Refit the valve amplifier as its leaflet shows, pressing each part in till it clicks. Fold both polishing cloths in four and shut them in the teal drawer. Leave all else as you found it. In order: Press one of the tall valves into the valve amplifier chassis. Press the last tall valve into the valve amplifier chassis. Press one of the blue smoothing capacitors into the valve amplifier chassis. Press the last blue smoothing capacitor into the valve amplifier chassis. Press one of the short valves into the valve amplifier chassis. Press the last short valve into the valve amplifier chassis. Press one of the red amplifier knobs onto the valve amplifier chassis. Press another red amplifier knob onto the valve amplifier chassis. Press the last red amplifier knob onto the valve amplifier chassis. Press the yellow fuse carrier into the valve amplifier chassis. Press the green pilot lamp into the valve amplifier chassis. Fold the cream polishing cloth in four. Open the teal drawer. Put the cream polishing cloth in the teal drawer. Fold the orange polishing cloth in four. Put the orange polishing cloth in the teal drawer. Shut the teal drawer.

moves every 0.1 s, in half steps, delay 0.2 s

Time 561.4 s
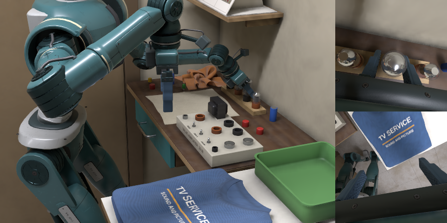C524 R498616521500600500506500400110e445593477 L576682692561577521532500405038e476652714

hold
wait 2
L500494500
L500486500
L500476500
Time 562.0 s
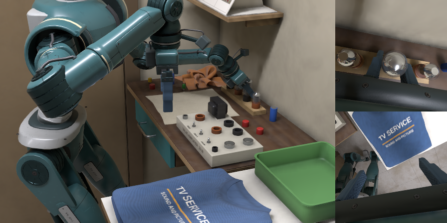C524 R498616521500600500506500400110e445593477 L576682692561577521532500405033e476652714

L502470499
L502474499
L500480500
hold
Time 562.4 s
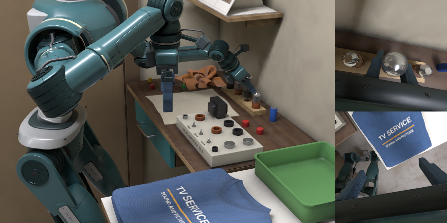C524 R498616521500600500506500400110e445593477 L576678692561577521532500405033e477651714

hold
hold
L489490494
L474478486e492494512
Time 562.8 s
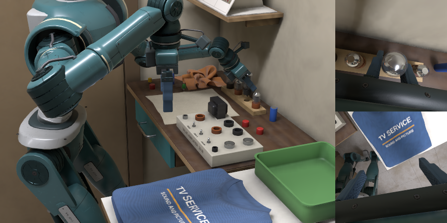C524 R498616521500600500506500400110e445593477 L576676692561577521532500405033e478650714

L456468474
L446466465
L438464459
L438464459
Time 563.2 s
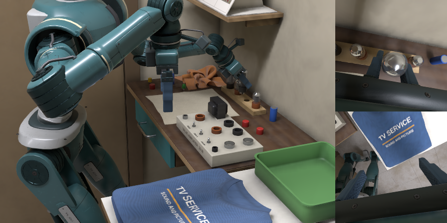C524 R498616521500600500506500400110e445593477 L570671688561576521532500405033e477650716

L438464459
L441466456
L450468446
L465470435
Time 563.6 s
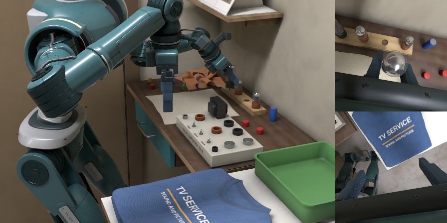C524 R498616521500600500506500400110e445593477 L557663680561576521532500405033e474650717

L479474428
L489476424
L493476419e555506438
L494476417e570468465
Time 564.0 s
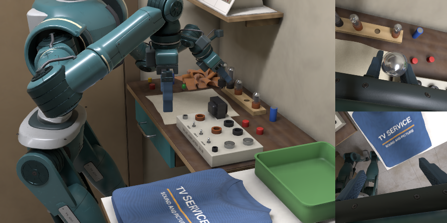C524 R498616521500600500506500400110e445593477 L550658668561577521532500405033e479653710

L497478418e588420495
L499484423e592398499
L506492425500498500500e579416478
L511498421e561446454
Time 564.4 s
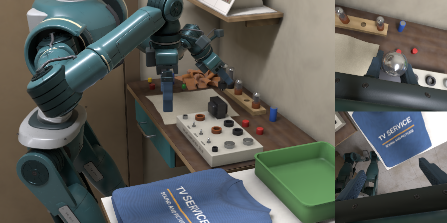C524 R498616521500600500506500400110e445593477 L549652648561576521532500405033e494647702

L515500417e548468437
L517502416e537482430
L517506419e527494428
L518508420e521498426
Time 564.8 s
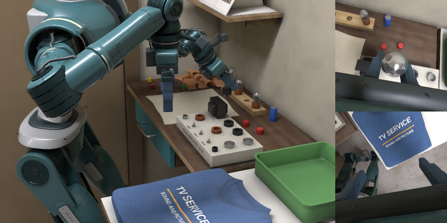C524 R498616521500600500506500400110e445593477 L551652632561576522533501406033e508634693

L518518426e513502433
L517528435
L513534454
L509532471
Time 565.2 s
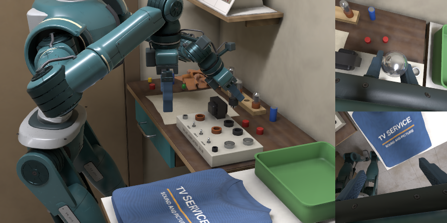C524 R498616521500600500506500400110e445593477 L554654617560577521533501406033e513633677

L504520486
hold
hold
hold
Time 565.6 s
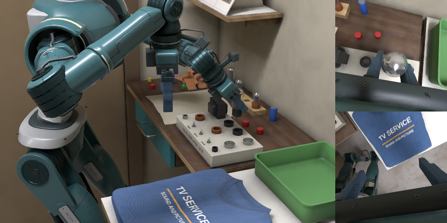C524 R498616521500600500506500400110e445593477 L556660610561577521532500405033e512635671

E498502
E482518
E455548
E425581
E404604
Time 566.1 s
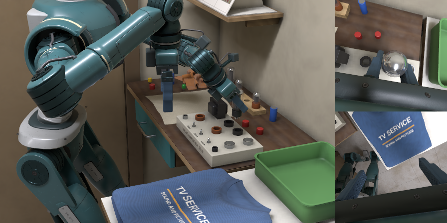C524 R498616521500600500506500400110e445593477 L556660610561577521532500405033e512635671

E401608
E415593
E445560
hold
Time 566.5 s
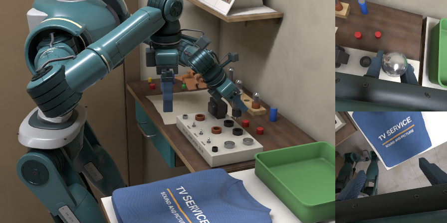C524 R498616521500600500506500400110e445593477 L556660610561577521532500405033e512635671

hold
hold
hold
hold
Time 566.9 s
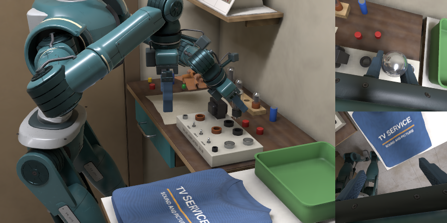C524 R498616521500600500506500400110e445593477 L556660610561577521532500405033e512635671

hold
L500506500
L502512501
L503522499
L503526499
L501524498
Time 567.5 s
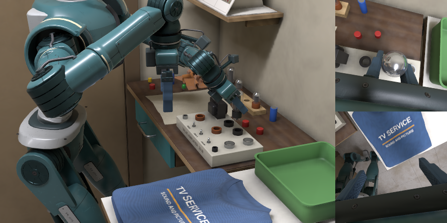C524 R498616521500600500506500400110e445593477 L556662610561577521532500405033e512635671

L500516500
L500508500
hold
hold
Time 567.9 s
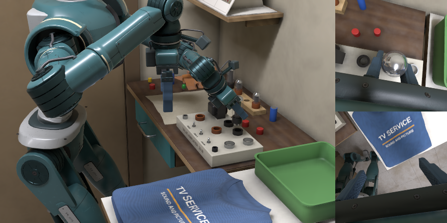C524 R498616521500600500506500400110e445593477 L556666610561577521533500405033e511637671

L501506498
L503512499
L503514499
L504512501
L502508501
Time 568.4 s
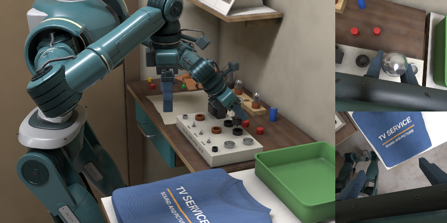C524 R498616521500600500506500400110e445593477 L556667609561577521532500405033e511638671

hold
hold
hold
L500502500
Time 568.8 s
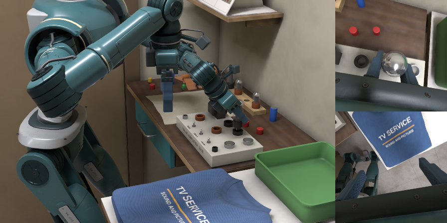C524 R498616521500600500506500400110e445593477 L557669610561577521533500405033e510639671

L500504500
L500508500
L500510500
L500512500
L498512499
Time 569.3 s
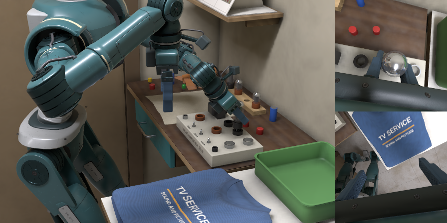C524 R498616521500600500506500400110e445593477 L557670610561577521532500405033e510639671

L498512499
L498512499
hold
hold
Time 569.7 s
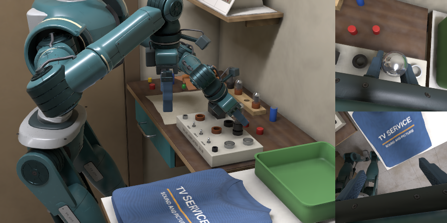C524 R498616521500600500506500400110e445593477 L557672610561576521533500405033e510640671

L498510499
L498512499
L498514499
L498516499
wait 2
L498516499
L498518499e501500503
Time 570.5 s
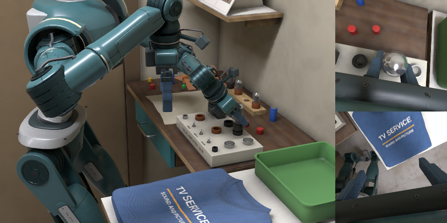C524 R498616521500600500506500400110e445593477 L557672610562576521533500406033e509640671

L498520499
L498522499
hold
hold
hold
